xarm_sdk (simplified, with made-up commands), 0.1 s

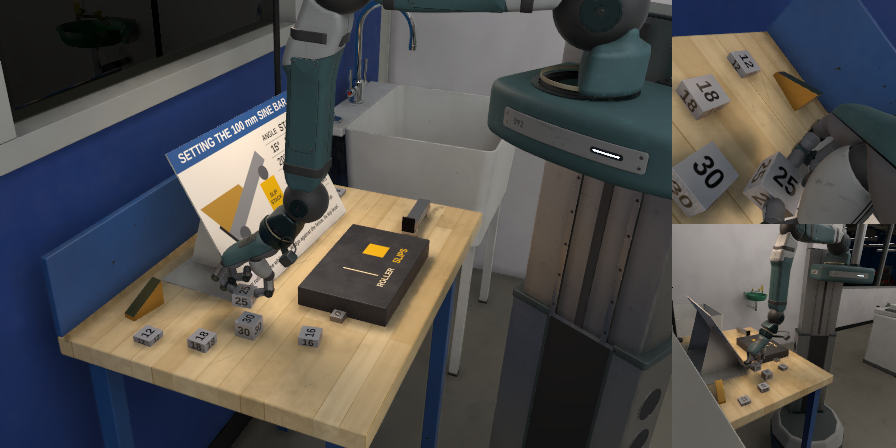R 361 -413 901, -5 -5 -100, 65 -76 0, 19, tips 17 23 107, 17 70 107, 6 44 65. Base. Camera 865 509 1596, -54 -70 -46, -80 60 2
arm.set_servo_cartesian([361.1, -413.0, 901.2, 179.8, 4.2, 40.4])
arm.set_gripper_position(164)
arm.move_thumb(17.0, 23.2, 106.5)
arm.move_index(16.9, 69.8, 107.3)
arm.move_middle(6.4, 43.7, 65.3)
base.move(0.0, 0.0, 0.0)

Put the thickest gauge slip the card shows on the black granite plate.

arm.set_servo_cartesian([332.1, -419.3, 937.0, 179.5, 2.8, 35.4])
arm.set_gripper_position(34)
arm.move_thumb(17.7, 33.3, 103.2)
arm.move_index(18.2, 60.3, 103.7)
arm.move_middle(6.4, 43.7, 63.8)
